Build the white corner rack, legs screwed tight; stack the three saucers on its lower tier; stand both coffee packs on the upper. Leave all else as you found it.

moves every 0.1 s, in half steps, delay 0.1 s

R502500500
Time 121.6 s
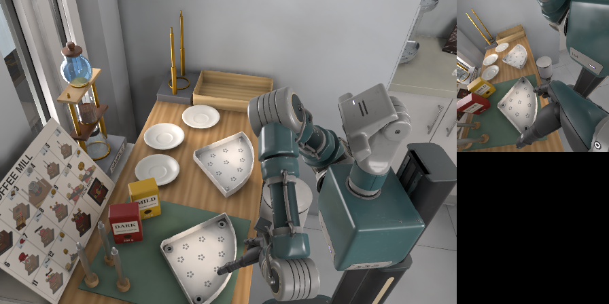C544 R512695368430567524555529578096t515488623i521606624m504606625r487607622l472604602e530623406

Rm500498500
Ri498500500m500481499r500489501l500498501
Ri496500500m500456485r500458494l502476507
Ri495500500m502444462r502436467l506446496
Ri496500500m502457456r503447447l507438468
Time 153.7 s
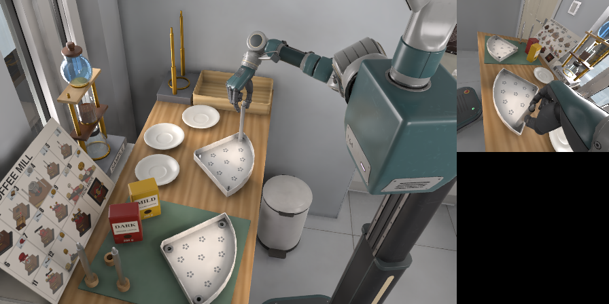C544 R523707523516597479421500439009t515530624i516564625m506544574r490540566l478539559e600662505

Rt500503500i500495500
hold
Rt500498500i501495500
Rt500504499i501495498m500500499
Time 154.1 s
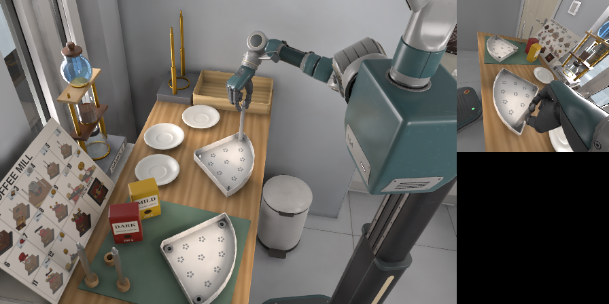C544 R523707523515597479421500439005t515531624i516560626m506544574r490540566l478539559e600662505

Rt501510497i502490496m500500497r500500497l501500498
Rt501516495i502486494
R500500498500502500500m500500497r500500497l501501497
R503498497500520500500m500500497r500500497
R505498497500544500500m500500497r500500497l501500498
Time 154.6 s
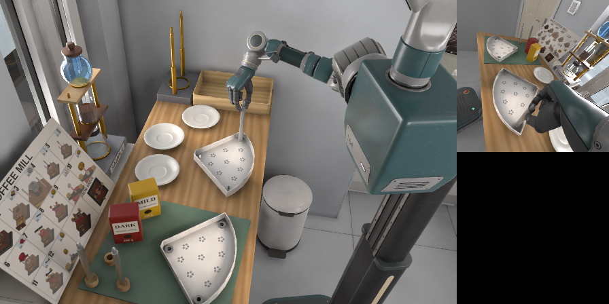C544 R522707523515597478418500443003t515533624i516558625m506544571r490540562l479540556e601663504

R507500498500576500500m500500497r500500497l500500498
R509500498500600500500t503512497i502489496m500500497r500500497l500500498
R511500497500612500500t504510497i502491497m500500497l500500498e567550408
R510502494500614500500t504512497i502489496m500500497r500501497l500501498e554552402
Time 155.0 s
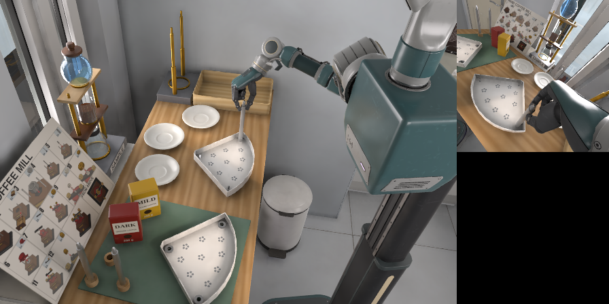C544 R523707523499597474400500501003t514533624i516559625m506544567r490540559l479540554e614671491

R506502493500614500500t504513496i502487495m500500497l500501498e531554401
R504502493499614498500t504514496i502486495m500500497e505560398
R502504490499614498500r499501499l500501499e471570394
R502504490499614498500m500501498l500501499e439574392
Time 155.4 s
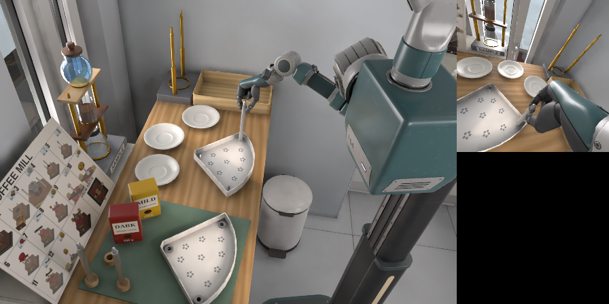C544 R524707523483596480424500565003t514534623i516559625m506544564r490541557l478541552e618679475

R501504488500614498500e421566406
R499506487500614498500r500501499e399558417
R497506487499614498500e376550427
R495506486497614497500e357540437
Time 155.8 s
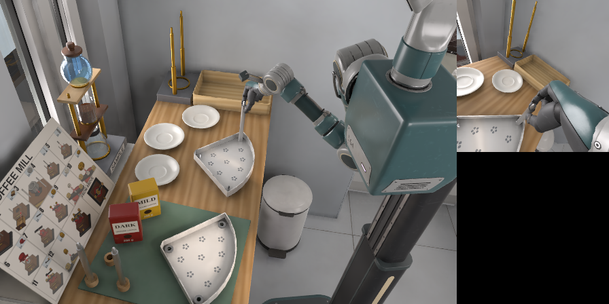C544 R524707523473596498492500600003t515534623i516559625m506545563r490542556l478542551e604693455

R495506486497614497500e351524454
R493506488497614495500e349508470
R493506488497614495500e351494485
R492504490497612495500e353480495
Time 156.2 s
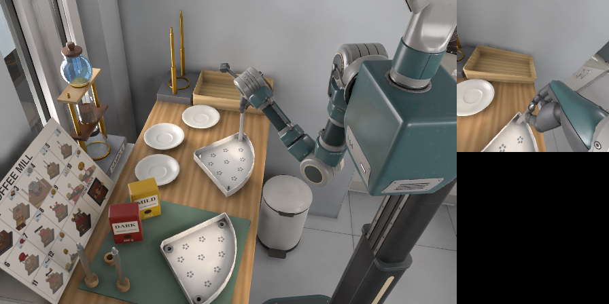C544 R524707522479596517565501576003t516534624i517559625m506545562r490542556l478542551e576698445

R492504492499600498500e355468488
R493504494499580498500e365458478
R496504493497548497500e410468481
R497504495
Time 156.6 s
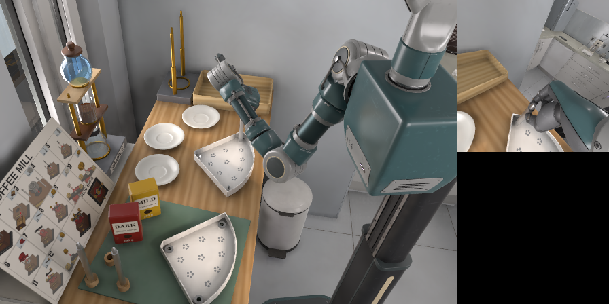C544 R523707522493596526598501522003t516534624i516559625m506545562r490542556l478542551e549693441

hold
hold
R499504498t501509497i501489496r500501500e495496497
R498504500498492500500t500503499i500496499r500501500e494498492
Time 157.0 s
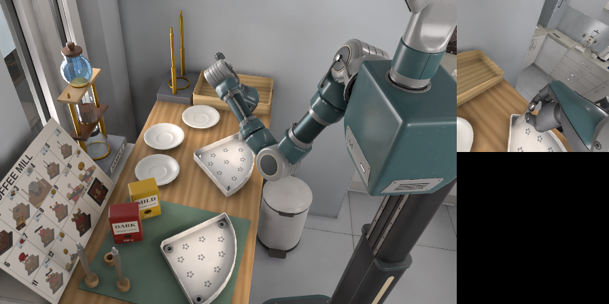C544 R523707522495596526598500518003t516534624i516559625m506545562r490542556l478542551e544691440

R500506502498470501500t500499500i500501500r500499500
R501506504500446502500t500499500i500501500r500499500e554524489
R504502507500418502500t500498500i500501500e608536505
R507498506500398500500t500497500i500501499e647538523
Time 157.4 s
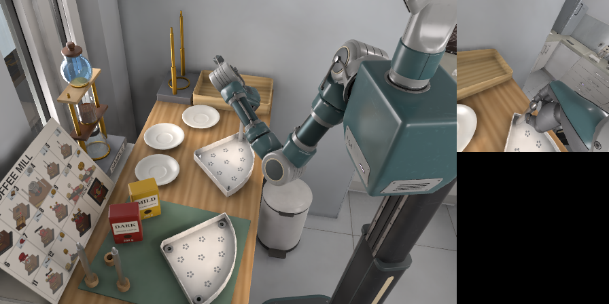C544 R523708523487597522587501549006t516533624i516562626m507545562r490542556l478542551e554695438

R507498504500388500500i500502499e656528527
R505498503501386502500t500498500i500502500e647512529
R503496503501388504500
R503496505501388502500e639484554
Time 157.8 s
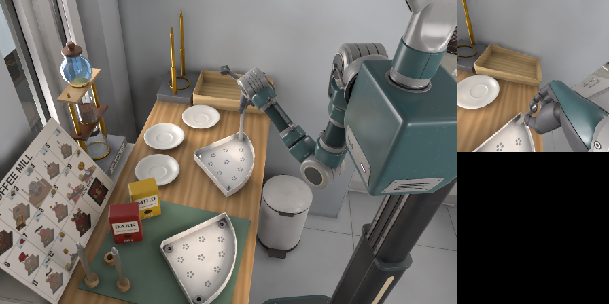C544 R523708524476597509537500593010t516530624i516564625m506545562r490542556l478542551e577698443

R502496507501388502500
R500496508500386502500i500501500m500499502r500500501l500499501
R500496506500386502500
R499496506501386502500
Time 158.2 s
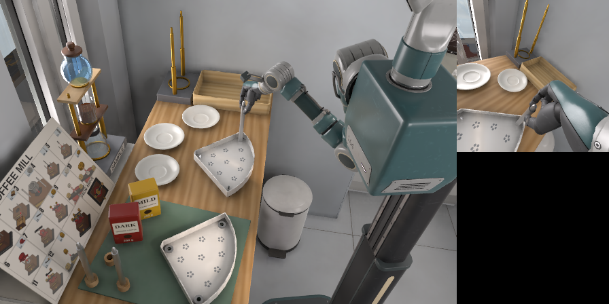C544 R523708524478597487452501588010t516529624i516565625m507544564r490542557l478541552e608690461

R497496505501388504500
R493494504499388504500m500500502r500499502l501499502e525430614
R491494502500388502500t499499501m500499505l501498503
R489496501500388502500i499500500m500500504r500499506l501499505
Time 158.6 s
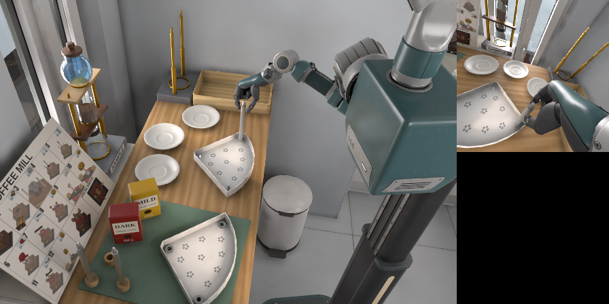C544 R523708524490597476407500538010t516529624i516565625m507544565r490541558l478540553e617679478

R490498499500388502500
R490496498500390502500m500499504r500500503l500500503
R493496494501402502500r500500502l500500502
R495496495501422502500m500499504r500500502l500500502
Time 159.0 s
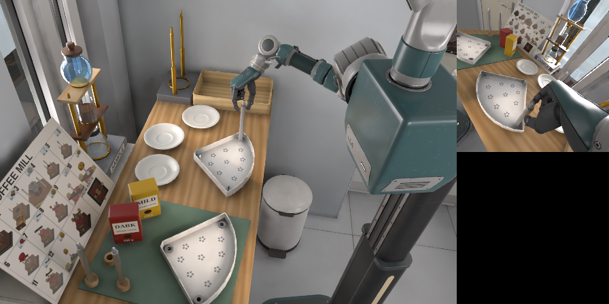C544 R523708524510596476407500463011t515528625i515566625m507543570r490540563l479539557e607667498

R499498496500454500500
R500498498500482500500m500501502r500500502
hold
R500498498
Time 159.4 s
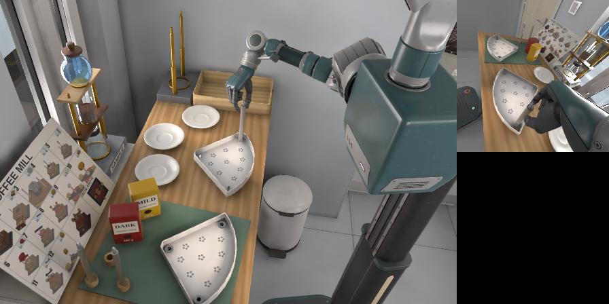C544 R522707524516597479421499438011t515528625i515566625m507543573r490540566l478539559e599663505

hold
R501500496t500506500i501495500
R502500492
R502500490t500506500i501495500
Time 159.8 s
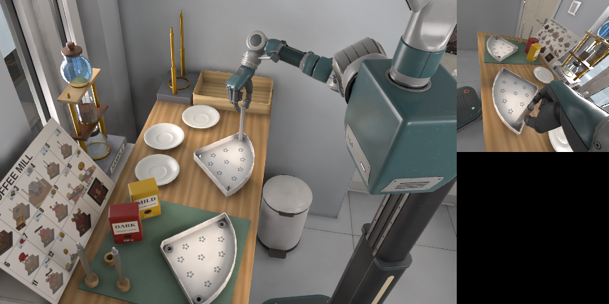C544 R523707524515597479421500439006t515532625i516562626m507543574r490540566l478540559e599663505

Rt500506500i500495500
R501498496t500501499i500495500
Rt501505499i500497499
Rt501511496i501491496m500500499r500500498l500500499
Rt502517494i502486494m500500497r500500497l501500497
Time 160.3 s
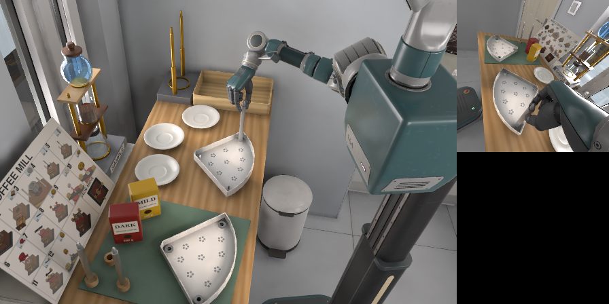C544 R523707523515597479421500439004t514532625i516560626m507543574r490540566l478540559e600663505

Rt502518494i502485495
Ri503485495m500500497r500500497
R501498496500510500500m500500497r500500497l500500498
R503498497500532500500m500500497l500500498
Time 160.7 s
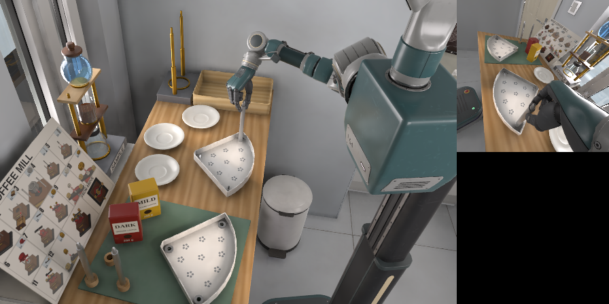C544 R523707523515597479421500439002t514534624i516559625m507543571r490540563l479540556e600663505

R505500497500560500500m500500497r500500497l500500498
R507500496500588500500m500500497r500500497l500501498
R509500496500606500500
R509500496498614500500t506517494m500500497r500501498l500501498e561550406
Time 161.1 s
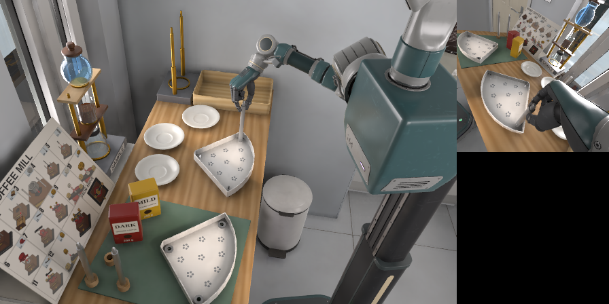C544 R523707523505597475402500481002t511535624i517559626m507544567r491540559l479540554e612670493

R507502496498616500500e542552401
R505502495500616500500t508516495i501485494m500501497r499501498l500501498
R504502493500614498500e490564394
R502502490500614498500e453574391
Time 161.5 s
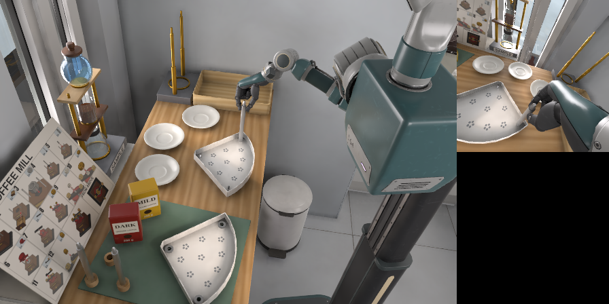C544 R524707523485596479418499557002t512535624i516560626m507544564r490541557l478541552e618681472

R501504490499614498500r500502499e427572399
R501504490499614498500e407562410
R501504490499616498500e386554421
R497504487499616498500e367544431
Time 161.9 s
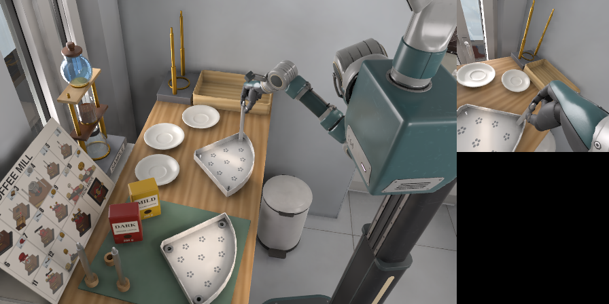C544 R524707523473596495482500598002t515535624i516560625m507545563r490543556l478542551e601694453

R495504488499614498500e355530445
R495504488499614496500e349514460
R492504490499614496500e349500478
R492504492499616498500t502515495e351486493
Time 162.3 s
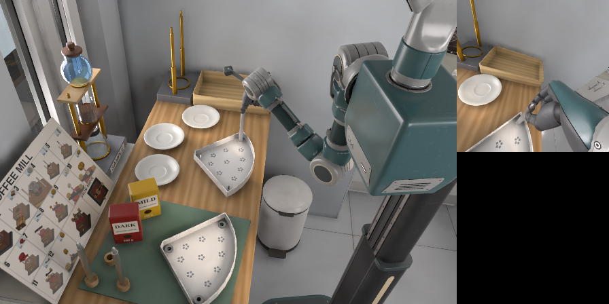C544 R524707522476596513549501587002t516535624i516560625m507545563r490543556l478542551e580698445

R491502494499606498500e353474494
R493502494497592497500e354460483
R495504495497564497500e385462481
R497504495499532498500
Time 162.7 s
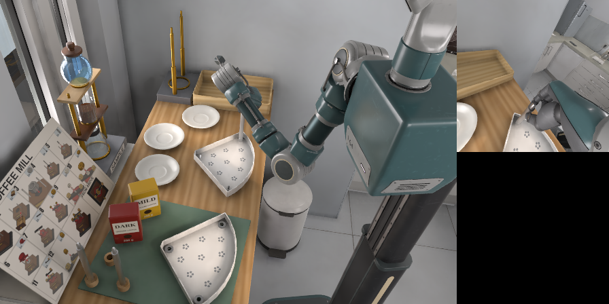C544 R523707522492596525597501526002t515535624i516560625m507545563r490543556l478542551e546692440

hold
hold
hold
R502498499500500500500
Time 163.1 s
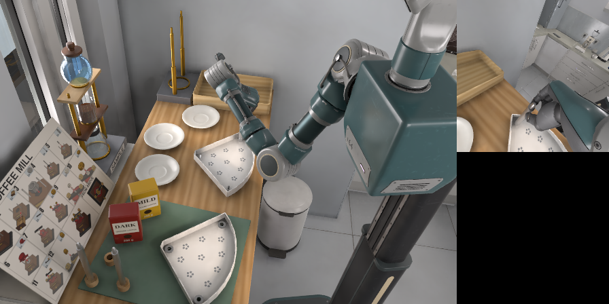C544 R523707522495596526598500518002t516535624i516560625m507545563r490543556l478542551e544691440

hold
hold
hold
R501502496t501513496i502486495e493496496
R499504496498494500500t500505498i501494498e492496490
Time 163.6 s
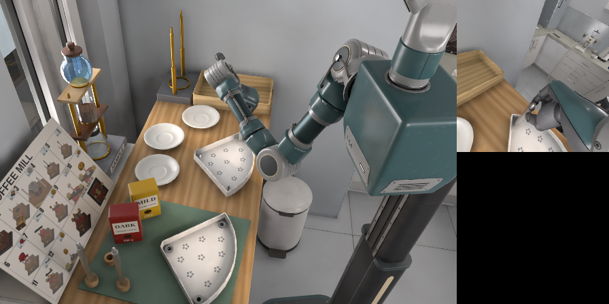C544 R523707522495596526598500518002t515535624i516560625m507545563r490543556l478542551e544691440

R500504498498472501500t500499500i500501500e519508488
R504504501498446501500i500501500e566528498
R506502501500418502500t500497500i500501500e615540509
R507500504501398502500t500497500i500501500e643536516
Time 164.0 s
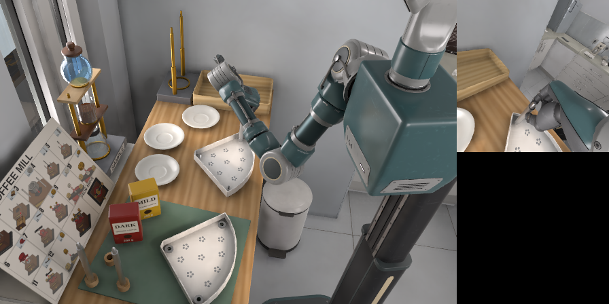C544 R523708522489597523591501542005t515534624i515563626m507545563r490543556l478542551e555695439

R507498504501390502500t500495500i500503499m500500501e648524517
R507498504501388502500t500495500i500504499m500498504r500499502l500499501e643512524
R503496505501388502500i500502500m500499507r500498506l501498505e639498537
R502496507501388502500r500498505l500498504
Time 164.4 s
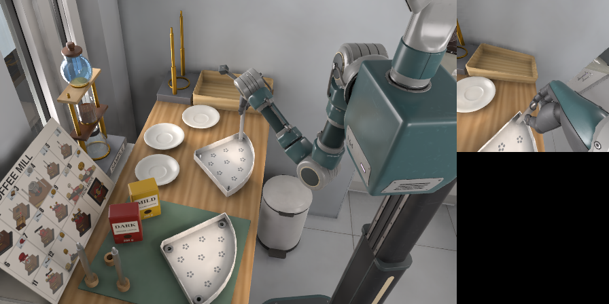C544 R523708522476597509537500593011t515529624i515566625m507543565r490542557l478541551e584698444

R502496507501388502500m500500503r500497505
R502496507501388502500m499500502r500498503l501498503
R500496508501388504500m499500502r500499503l501499503
R498494508499388504500
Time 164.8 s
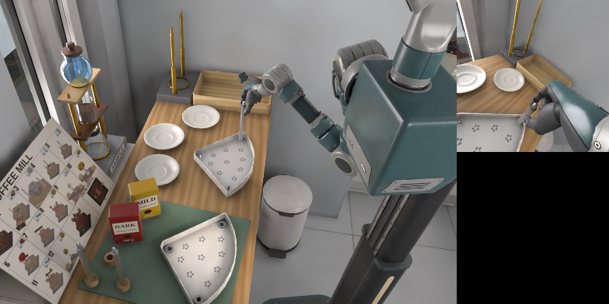C544 R523708523476597492470500595012t515528624i515566625m507543570r490539562l478539556e603693455

R496494507500388502500m500500502r500500502
R495494505500388502500m500500502r500501501l500500501e528428617
R493496504499390504500m500500502r500501501l500500501
R491496502499390504500m500500502r500501501
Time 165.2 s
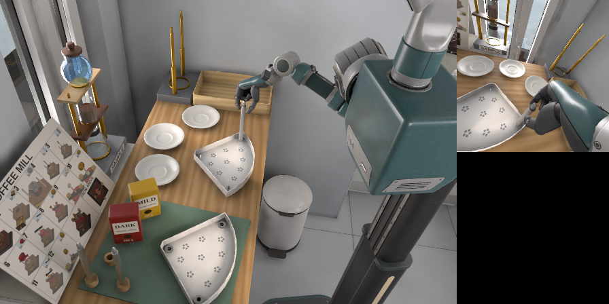C544 R524708523489597477411501546012t515528624i515566625m506543572r490539565l479538558e617678478

R490496499501388502500m500501502l500501501
R490496498501390502500
R491496496500402502500
R495496495500422502500
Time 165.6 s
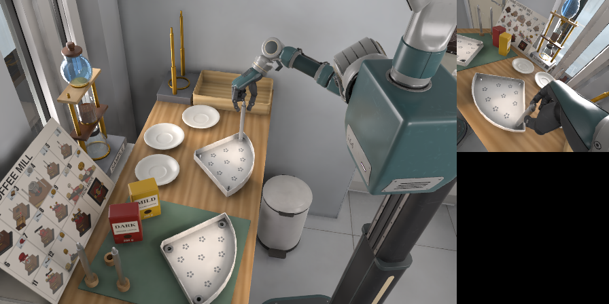C544 R523708523507597475404500471012t515528624i515566625m506543574r490540566l478539559e608668498

R499498496500454500500
R501498496500482500500
hold
hold
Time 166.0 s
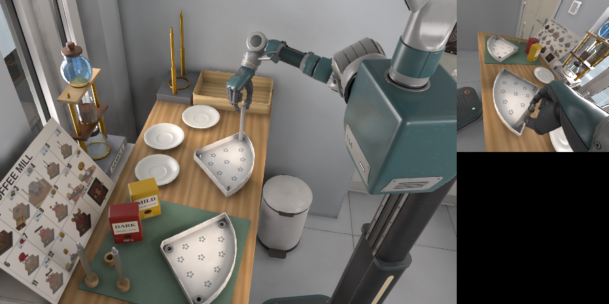C544 R523708523516596479421500438012t515528624i515566625m506544574r490540566l478539559e600663505

hold
Rt500504500i500495500
hold
Ri500495500
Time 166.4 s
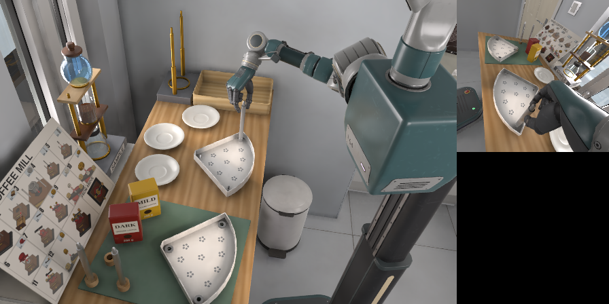C544 R523707523516596479421499439010t515529624i515564626m506544574r490540566l478539559e599663505

Rt500503500i501495500
Rt500499500i501495500
Ri501494500
Rt500505499i500495498m500500499
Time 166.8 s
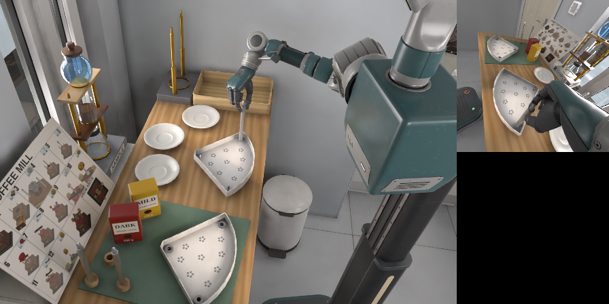C544 R523707523516597479421499439006t515531624i516559626m506544574r490540566l478539559e600663505

Rt500511497i501489496m500500497r500500497l501500498
Rt501517495i502486493
Rm500500497r500500497l501500497
R502498499502512500500i503485494m500500497r500500497
R504498499500532500500m500500497r500500497l501500498
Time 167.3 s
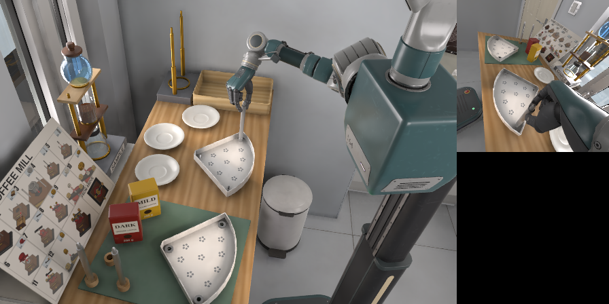C544 R523708523515597479420500441004t515532624i516558625m506544571r490540562l479539557e600663505

R507500498500560500500m500500497r500500497l500500498
R507500498500588500500m500500497r500500497l500500498
R509500496500606500500
R509500496500614500500t504514496m500500497r500501497l500501498e561550406
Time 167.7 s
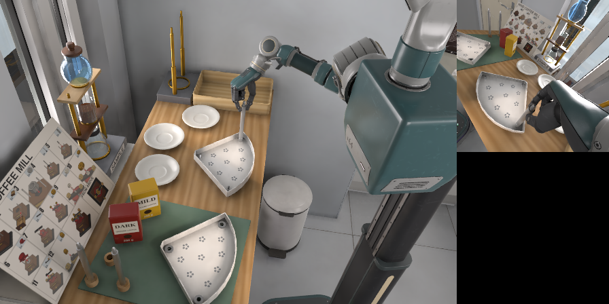C544 R523708523505597475402500481003t513533624i517558625m506544568r490540559l479539554e608668497

R509502496498614500500e544552402
R505502495498614500500t505514496m500500497l500501498e520558398
R504502493500614498500
R502504490500614498500m500501498r499501499l500501499e456572390
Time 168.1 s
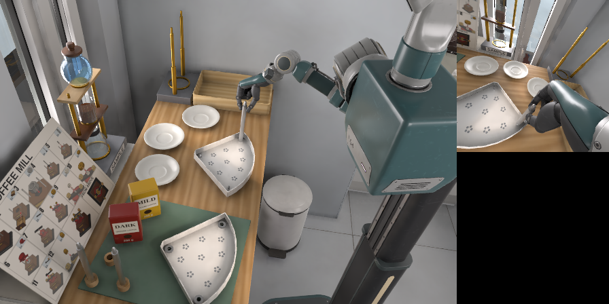C544 R524707523483596480424500564003t514533624i517558625m506544564r491541557l479541552e618681473

R501504490499614498500e429572397
R499504489499614498500e405564410
R497506489499614498500t505514496r500502499l500501499e386556421
R497506487499616498500e365546429
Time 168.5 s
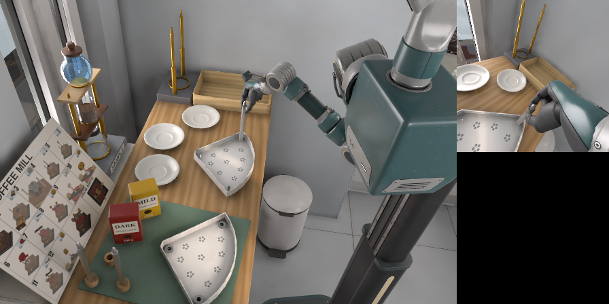C544 R524707523473596498492500600004t514533624i517558625m506545563r490542556l478542551e601694453

R497506487499616496500e353532444
R495506486497614495500e351516460
R493504488497614495500e351500477
R492504490497614497500e352486491
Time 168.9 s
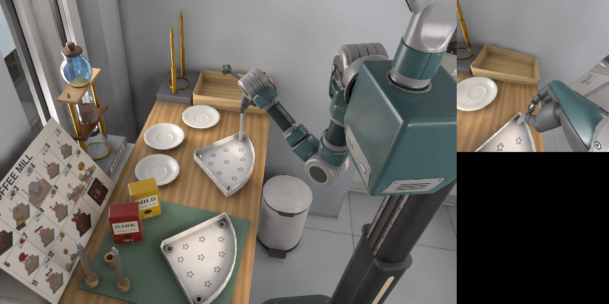C544 R524707523479596517566501575004t517533624i517558625m506545563r490543556l478542551e573698444

R492504492499606498500e354474492
R492504492499590498500e356464482
R494504492497564497500e386462479
R495504495497532497500e436476490
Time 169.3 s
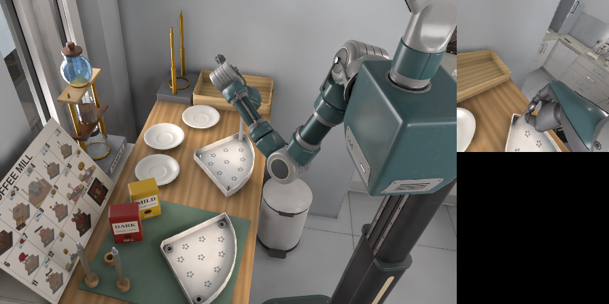C544 R524707522492596526596501526004t517533624i517558625m506545563r490543556l478542551e552694442

hold
R499504496
hold
Rt500514495i501489496
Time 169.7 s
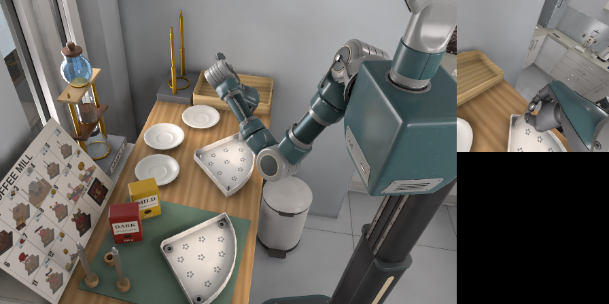C544 R524707522495596526598500518004t517533624i517558625m506545563r490543556l478542551e544691440

Rt500508498i500494499m500499503r500499501
Rt498491502i500513503m499498523r500494511l502496504
Rt498470503i499534502m498520552r499500541l503493524
Rt498463501i501540499m497554557r496537564l500510549
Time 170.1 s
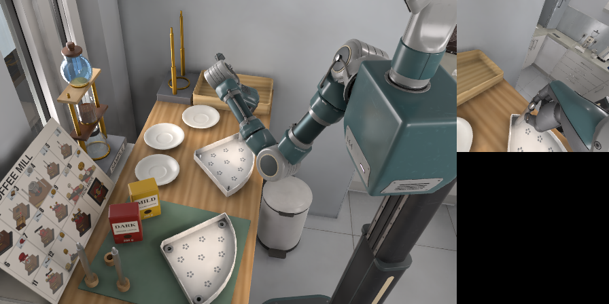C544 R523707522495597526598500518007t516531625i516564627m506541576r490539561l479540553e544691440

Rt500466498i502527498m499556539r497565554l494549552
Rt500478496i502512498r498564526l489566530
Ri504510497m500517500l494549506
Rm500511499r501514498l498524494
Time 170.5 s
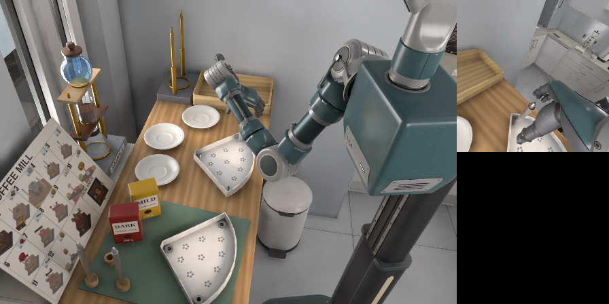C544 R523708522495597525598500518091t515491624i518598626m504597626r487599623l473588609e544691440

Rl501510496
hold
Rm500501500l500503498
hold
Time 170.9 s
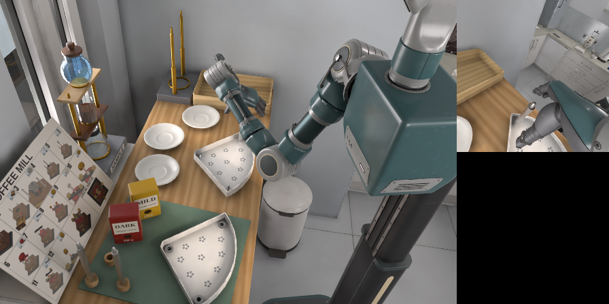C544 R523707522495597525598500518096t515488623i521602625m504606625r488607622l472603603e544691440

hold
hold
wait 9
R504500499503486505500t500509501i500497500m500494500r500495500l499495503e508504484
R504500499506472510500t500514501i500491500m500488500r500489500l500490505e537514483
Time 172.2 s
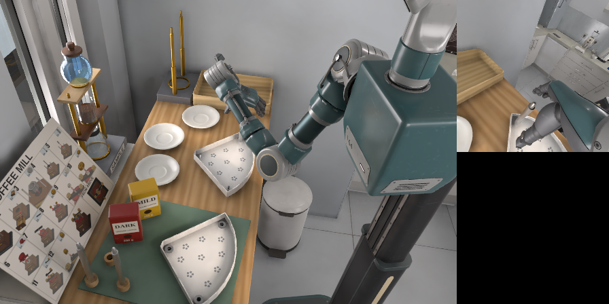C544 R523708522493596526598501521096t515490624i521601626m504605625r488606622l473600605e544691439

R509500498509462515500t500515501i500491500m500487501r500489500l500489505e573526496
R508498500511460515500t500512500m500487500r500489500l500489503e597532514
R508500500511458515500t500512500i500493499m500488500r500489500l500489501e601528515
R506500501509458515500t500513500i500490500m500488500r500489500l500490500e601520517
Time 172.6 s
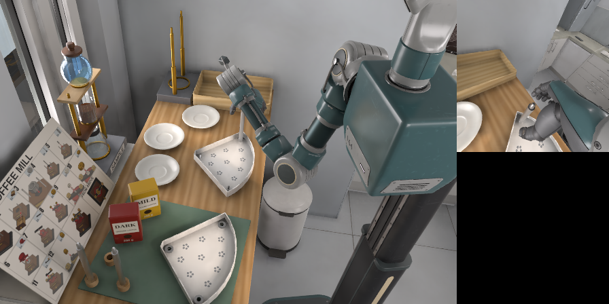C544 R523708522477593527588508548068t515507624i521591626m504589625r488591622l473584611e562697439

R506500500509456515500t500513500i500490500m500488500r500489500e601512515
R506500501509456515500t500511500i500489500m500488500r500488500l500493499e598506511
R508500502511458515500t500509500i500489500m500488500r500488500l500497500e605500518
R507500504510458517500t500502500i500488500m500495500r500488500l500496500e614492531
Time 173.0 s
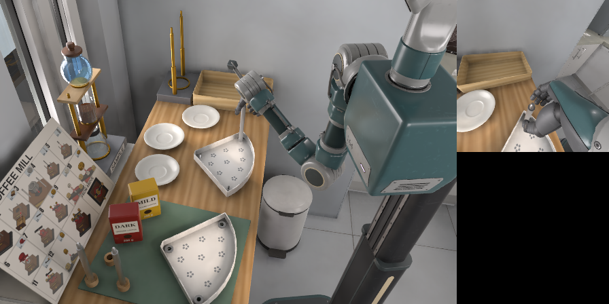C544 R523708523462590524571511570042t515520625i521579626m504576625r488579622l473576609e577698441

R506500501508458517500t500502500i500494500m500495500r500495500l500496500e609486526
R506500501509456515500m500499500r500496500
R504500501511456515500t500507499i500498499m500497499
R503500503511458515500t499500500m500499500
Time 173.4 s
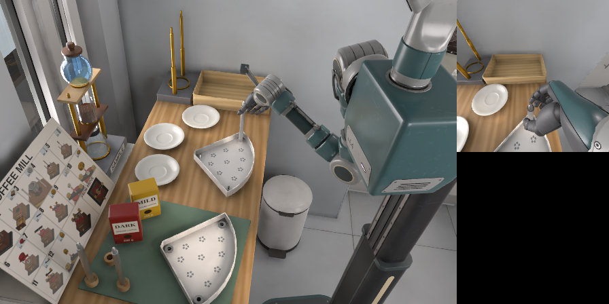C544 R523708523446583514542512590032t515524624i521570626m504570625r488570622l473572609e602695445

R505500503509458515500t500505499i500495499m500498500
R505500505509458515500t500499500i501500500m500500501e584462528
R505502505511458515500
R503502505511456515500i500502501
